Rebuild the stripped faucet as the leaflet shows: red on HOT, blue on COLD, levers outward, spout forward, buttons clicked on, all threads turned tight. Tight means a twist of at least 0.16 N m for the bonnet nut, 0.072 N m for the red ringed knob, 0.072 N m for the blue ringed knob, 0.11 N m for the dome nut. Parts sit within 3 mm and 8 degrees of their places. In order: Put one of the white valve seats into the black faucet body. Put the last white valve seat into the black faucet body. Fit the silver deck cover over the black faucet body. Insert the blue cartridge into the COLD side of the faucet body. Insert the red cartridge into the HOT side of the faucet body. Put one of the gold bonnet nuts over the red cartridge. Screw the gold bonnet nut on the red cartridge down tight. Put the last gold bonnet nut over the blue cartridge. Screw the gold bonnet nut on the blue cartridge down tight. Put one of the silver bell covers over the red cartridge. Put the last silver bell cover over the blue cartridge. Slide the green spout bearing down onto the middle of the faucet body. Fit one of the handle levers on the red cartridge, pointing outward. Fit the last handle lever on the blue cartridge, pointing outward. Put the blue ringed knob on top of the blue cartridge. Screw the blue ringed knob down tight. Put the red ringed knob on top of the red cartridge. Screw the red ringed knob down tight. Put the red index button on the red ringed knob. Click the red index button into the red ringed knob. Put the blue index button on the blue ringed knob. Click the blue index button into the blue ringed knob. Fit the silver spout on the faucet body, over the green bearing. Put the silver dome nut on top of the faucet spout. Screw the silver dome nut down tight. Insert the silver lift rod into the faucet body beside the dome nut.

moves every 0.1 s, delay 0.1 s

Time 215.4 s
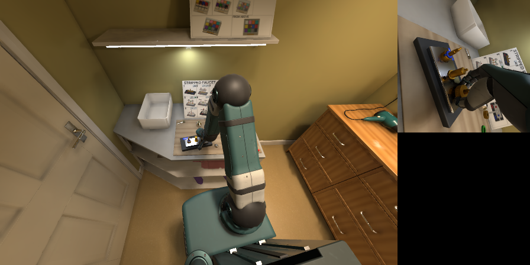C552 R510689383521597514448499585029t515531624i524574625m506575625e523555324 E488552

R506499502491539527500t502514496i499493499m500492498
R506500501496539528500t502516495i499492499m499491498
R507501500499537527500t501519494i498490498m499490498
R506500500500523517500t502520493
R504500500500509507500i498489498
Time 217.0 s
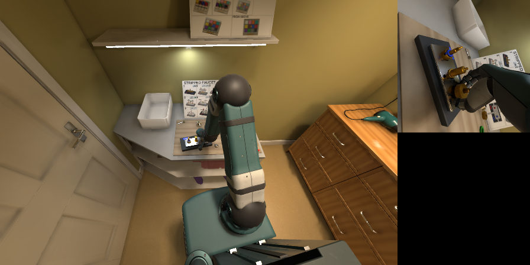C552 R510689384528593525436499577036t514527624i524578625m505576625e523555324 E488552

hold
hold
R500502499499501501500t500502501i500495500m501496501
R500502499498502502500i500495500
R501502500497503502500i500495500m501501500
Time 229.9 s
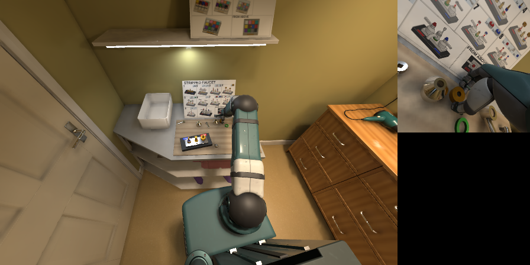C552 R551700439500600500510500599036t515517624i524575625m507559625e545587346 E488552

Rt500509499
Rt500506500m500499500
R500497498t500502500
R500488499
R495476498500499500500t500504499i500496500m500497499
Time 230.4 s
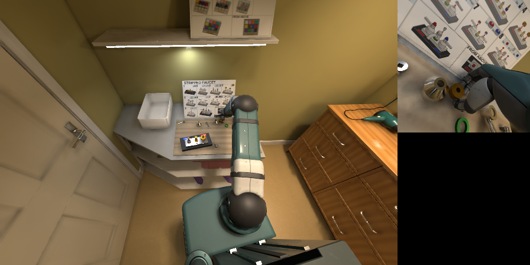C552 R551700438500600500510500599026t515525624i524572625m506558624e545587346 E488552

R485468492500498500500t500505499m500496499
R474469486500496500500t500502501i500497501m500497501
R464477481500494500500i500497501m500498502
R459485477499493500500t499501501i500497500m500497501
R471492484499495500500t500503501i500495500m500496500
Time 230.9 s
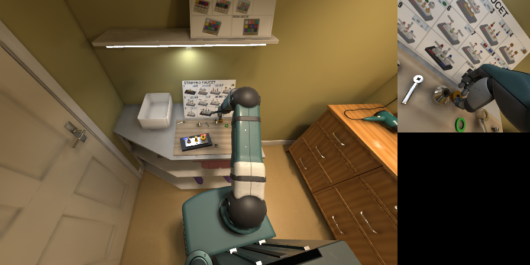C552 R541687433500600501505499600018t515528624i524568625m506555625e540574340 E488552

R488497494t500504501i500495500
Rt500505500i500496500m500498500
R500500500t500506500i500495500
Rt500506500i500495500
Rt500505500i500495500
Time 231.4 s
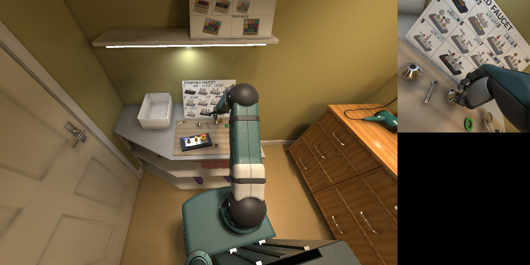C552 R534685429500600500500500600008t515533625i524561625m506551625e537570338 E488552

R502500502t500494500i500505500m500514500
R509498507500502500500t500481500i500518500m500525500
R517497513500503500500t500479500i500520500m500525500
R526498519500505500500
R529501521500505500500
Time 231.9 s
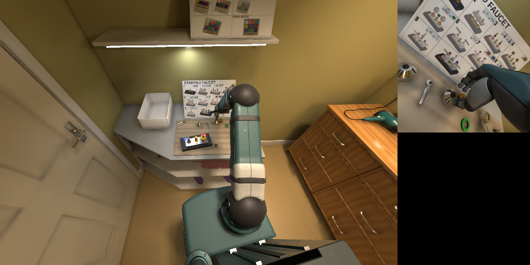C552 R538684432500600500502500600035t515522625i524572626m507572625e539571339 E488552

R522506515500504500500
R512510508
R505508502501501500500
hold
hold
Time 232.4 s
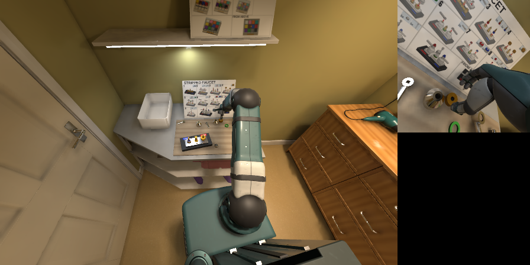C552 R547687438500600500508500600048t515515625i524578626m507578625e543577342 E488552

hold
hold
R501509501
R502518501
R502525501
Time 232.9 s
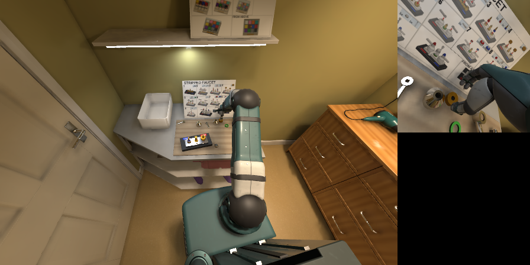C552 R547689438500600500508500600048t515515625i524578625m507578625e543578343 E488552

R502525501
R502522500
R501517500500500500500
R500509499
R500503500
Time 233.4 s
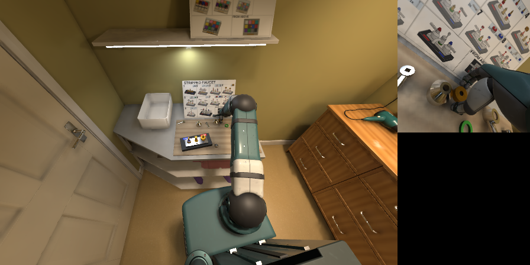C552 R548700439500600500508500600048t515515625i524578625m507578625e544586346 E488552

R500501500
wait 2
Rt500508500i500495500m500495500
hold
Ri500495500m500495500
Rt500506500i500499500m500495500
Rt500506500i500501500m500495500
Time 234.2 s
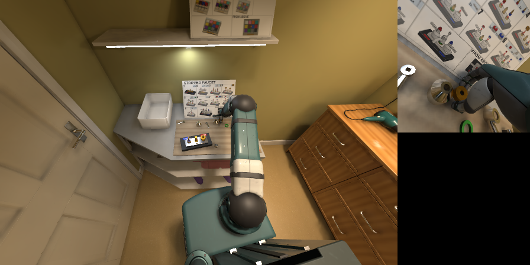C552 R548700439500600500508500600039t515520625i524573625m506573625e544587346 E488552

Rt500506499m500495500
Rt500507499m500495500
Rt500503499i500499500m500499500
Rt500507499i500497500m500498499
Rt501511498i499495499m500496498
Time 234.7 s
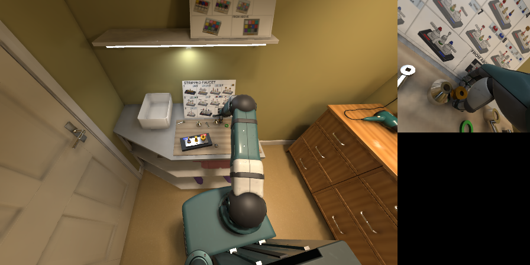C552 R548700439500600500508500600034t515523625i524574626m507568626e544587346 E488552

Rt501512497i499495499m500495498
hold
R500495500i500497500m499493498
R500484500t500510498
R494472497
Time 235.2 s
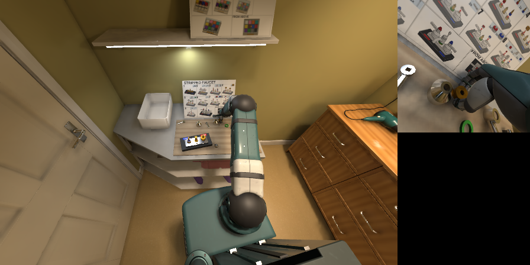C552 R548700438500600500508500600029t516525624i523570625m506569625e544586346 E488552

R484464491500498500500
R471466485500495500500
R461475479500493500500
R456484474499492500500
R454488470499492500500
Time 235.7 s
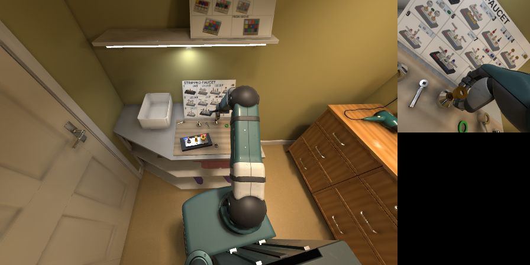C552 R537685433500600501502499600029t516525624i524570625m506569625e538572339 E488552

R455490468500492500500
R455491467500492500500
R456491466499492500500
R458491464499492500500
R460491461500491500500
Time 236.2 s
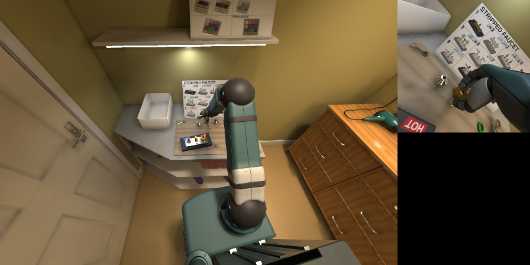C552 R512679414500600500486500599029t516525624i524570625m506569625e527558328 E488552

R461490460500491500500t499509498i500497499
R462490458499491500500
R465490457499491500500
R468491457499491500500
R471493458500492500500
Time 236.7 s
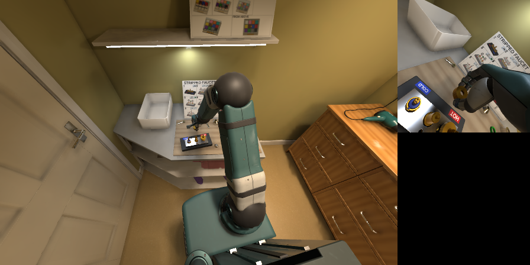C552 R493674393501600501469500595029t515525624i524569625m506569625e520549316 E488552

R476498464500493501500
R484504476499495500500
R491506488
R496504495
hold
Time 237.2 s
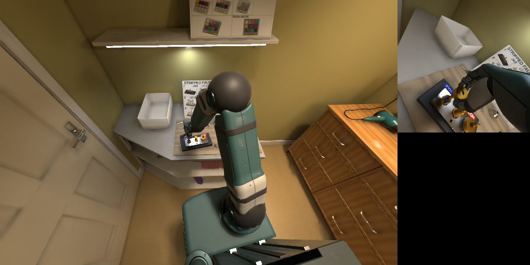C552 R485674379500600500461500592029t515525624i524569625m506569625e518547312 E488552

hold
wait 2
R500500500
hold
R500502500502499500500
R499505499503498500500
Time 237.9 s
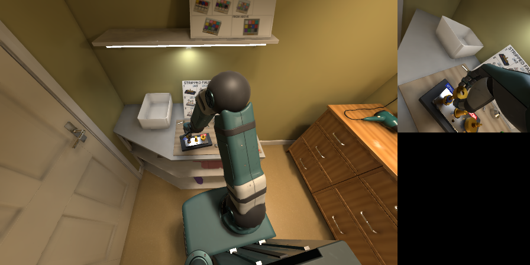C552 R485674379500600500461500592029t515525624i524569625m506569625e517547312 E488552

R499511499
R500517499501500500500
R501521500
R500522500
R500519500
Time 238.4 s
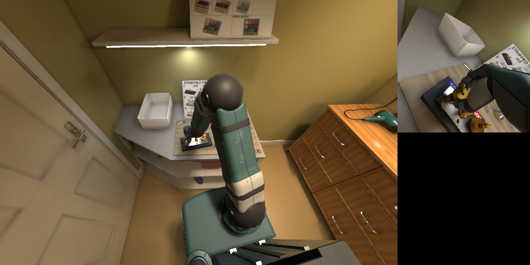C552 R484683379500600503459498591029t515525624i524569625m506569625e515552318 E488552

R500516500
R500509500
hold
hold
R500501500
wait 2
R502501500496514510500t499514497i499495499m501491497
